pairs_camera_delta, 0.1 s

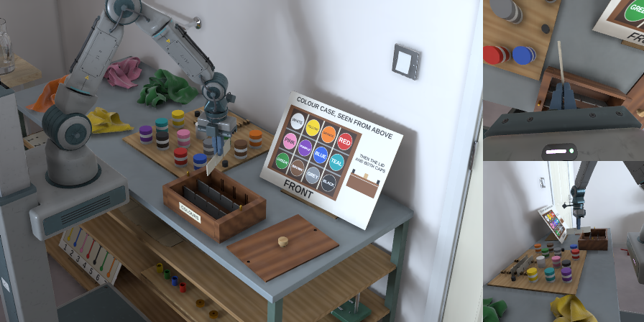R -71 -31 2298, 3 83 55, 91 20 -35, 2. Base. Camera 2108, 0 -85 -53

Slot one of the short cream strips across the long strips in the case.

position x=+8 y=+26 z=-42 rotation rx=+0.5 ry=+7.9 rz=+4.3 grip=-2 | base forward=+0 left=+0 turn_left=+0.0
